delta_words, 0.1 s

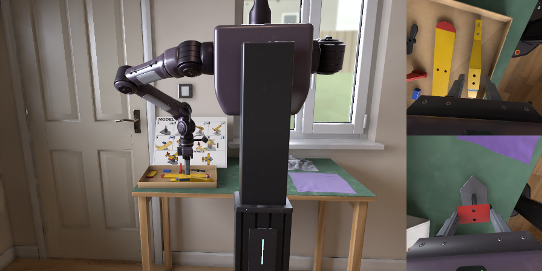R 261 367 1315, 0 100 0, 27 0 -96, 67. L -80 444 1259, 0 100 0, 12 0 -99, 42. Base. Camera 514, 0 21 98, 100 1 0

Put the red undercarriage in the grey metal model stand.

R left 1 down 5 close 10 B500500500
